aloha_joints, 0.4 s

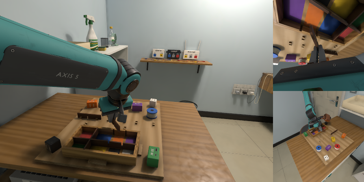R joints 25 -14 124 27 61 -75, 533 -126 83, 35 28 -89, -61 79 1, 4. Camera 58 -268 402, 92 9 -37, 11 -99 3
[0.444, -0.238, 2.156, 0.480, 1.057, -1.305, 0.04]

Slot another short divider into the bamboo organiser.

[0.423, -0.394, 2.280, 0.291, 0.871, -0.664, 0.00]
